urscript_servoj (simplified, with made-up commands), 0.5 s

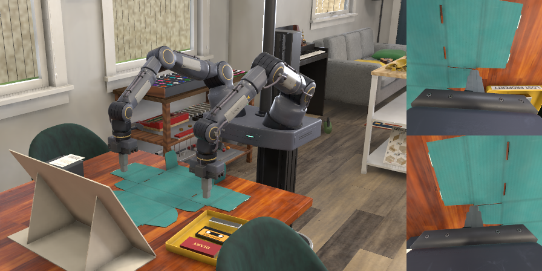R joints 2 70 0 51 -23 62 7, 634 -199 44, -1 1 -100, -5 100 1, 0. L joints 0 68 -1 58 -22 58 15, 615 185 45, -1 0 -100, -5 100 0, 0. Torso joints 510. Base. Camera 1763 1095 734, -74 -60 -31, -63 78 0
right: servoj([0.0296, 1.2296, 0.0058, 0.8818, -0.4014, 1.0752, 0.1272])
right: rq_move(255)
left: servoj([-0.0047, 1.1784, -0.0195, 1.0105, -0.3923, 1.0042, 0.2699])
left: rq_move(255)
set_torso([0.510])
set_base([0.000, 0.000, 0.0000])

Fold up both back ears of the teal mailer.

right: servoj([0.0509, 1.3695, 0.0134, 0.6317, -0.3923, 1.1624, 0.0659])
left: servoj([0.0243, 1.2937, -0.0136, 0.8075, -0.3861, 1.0696, 0.2150])
set_base([0.000, 0.000, 0.0001])
